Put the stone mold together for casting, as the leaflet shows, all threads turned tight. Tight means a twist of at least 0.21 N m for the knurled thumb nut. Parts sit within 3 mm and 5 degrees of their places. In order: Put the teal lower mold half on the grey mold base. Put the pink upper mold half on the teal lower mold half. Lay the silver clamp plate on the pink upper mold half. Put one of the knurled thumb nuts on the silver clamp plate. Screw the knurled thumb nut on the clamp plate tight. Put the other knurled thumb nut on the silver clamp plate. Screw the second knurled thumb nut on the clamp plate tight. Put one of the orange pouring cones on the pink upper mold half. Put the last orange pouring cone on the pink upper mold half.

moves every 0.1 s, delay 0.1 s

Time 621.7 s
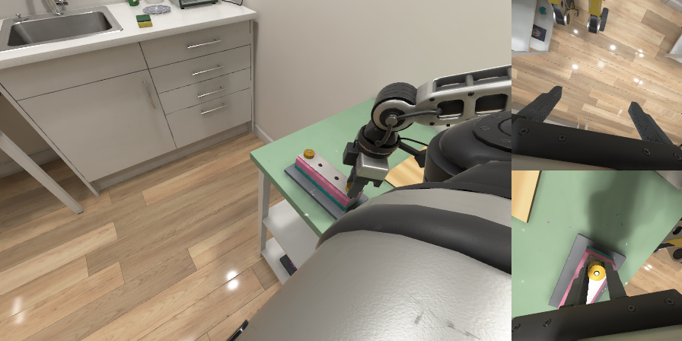C548 R557607328500600500475500403027e610518294 L412535255500600500426500433110e395491186 E458549

R501500500500497500510e501503498
R501500500500484500509e501503498
R500500500500468500500
R499500500500453500500
R499500500500444500500
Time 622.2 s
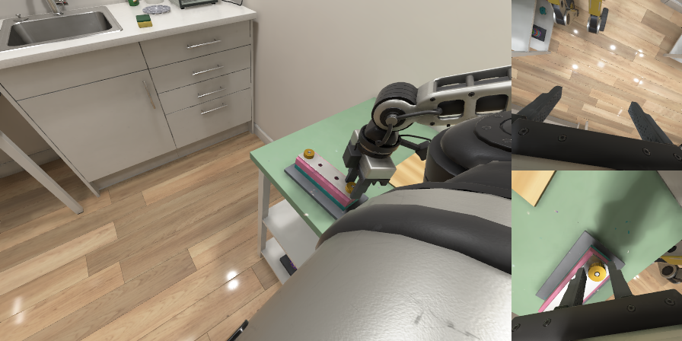C548 R557607328500600500517500401036e610518294 L412535255500600500426500433110e395491186 E458549

R500500500500441500500e499495502
R500500500500440500500
R500500500500440500500e499498501
R500500500500440500500
R500499500500440500500
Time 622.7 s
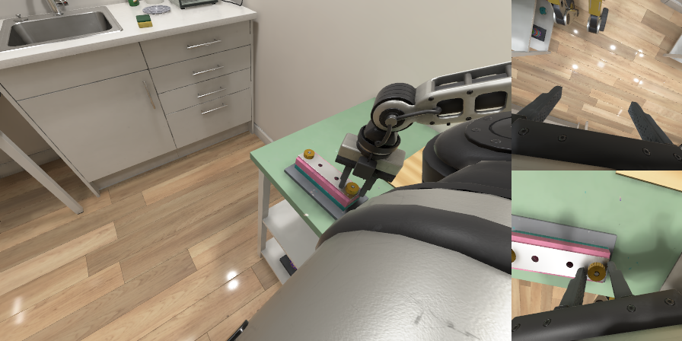C548 R557607328500600500595500469036e609516295 L412535255500600500426500433110e395491186 E458549

R500500500500440500500
R500500500500440500500e499499501
R500500500500440500500
R500500500500440500500
R500500500500440500500
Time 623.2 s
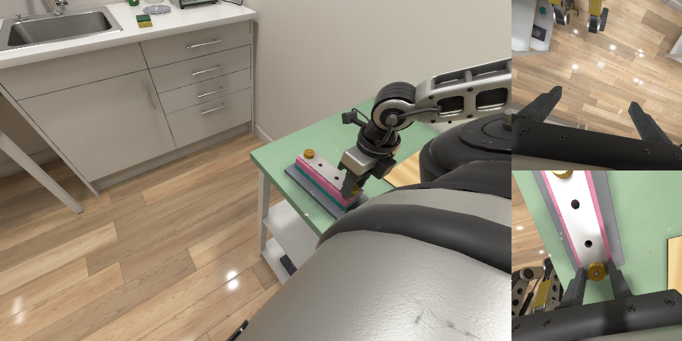C548 R557607328500600500578500563036e609515295 L412535255500600500426500433110e395491186 E458549

R500500500500440500500e499497501
R500500500500440500500
R500500500500440500500
R500500500499440500500e500497501
R500500500499440500500
